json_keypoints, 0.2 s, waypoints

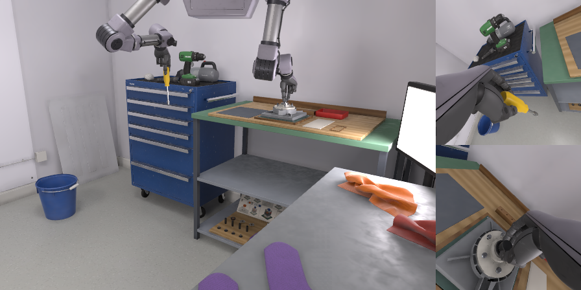R 414 -266 961, 0 0 -100, 97 -24 0, 19, tips 15 29 124, 22 63 125, 5 63 125, -12 43 56, -28 40 51. L 321 361 1088, 0 0 -100, -98 -17 0, 20, tips 15 -28 124, 22 -64 125, 5 -63 125, -12 -43 56, -28 -40 50. Base. Camera -1446 -301 1243, 94 20 -29, 21 -98 1
{"right": {"points": [413.5, -266.3, 1080.8, 394.6, -261.6, 960.7, 432.8, -271.0, 960.8], "thumb": [15.0, 28.8, 124.2], "index": [21.9, 63.0, 125.4], "middle": [5.0, 63.4, 125.2], "ring": [-11.8, 43.1, 55.6], "little": [-27.8, 40.2, 50.8]}, "left": {"points": [321.2, 361.0, 1207.8, 301.3, 357.5, 1087.8, 340.9, 364.5, 1087.8], "thumb": [14.8, -27.8, 124.3], "index": [21.9, -63.5, 125.3], "middle": [5.0, -62.6, 125.0], "ring": [-11.8, -42.8, 55.7], "little": [-27.7, -40.1, 50.5]}, "base": [0.0, 0.0, 0.000]}

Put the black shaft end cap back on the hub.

{"right": {"points": [410.8, -267.2, 1079.7, 398.7, -264.1, 959.8, 422.8, -270.1, 959.7], "thumb": [16.9, 50.9, 116.4], "index": [20.9, 49.9, 121.2], "middle": [5.0, 52.7, 120.4], "ring": [-11.7, 43.2, 55.6], "little": [-27.6, 40.4, 50.9]}, "left": {"points": [321.1, 361.2, 1208.0, 308.4, 358.9, 1088.0, 333.6, 363.4, 1088.0], "thumb": [19.9, -64.8, 108.4], "index": [19.9, -41.1, 116.1], "middle": [5.0, -47.4, 118.0], "ring": [-11.7, -42.8, 55.6], "little": [-27.5, -40.2, 50.4]}, "base": [0.0, 0.1, 0.000]}
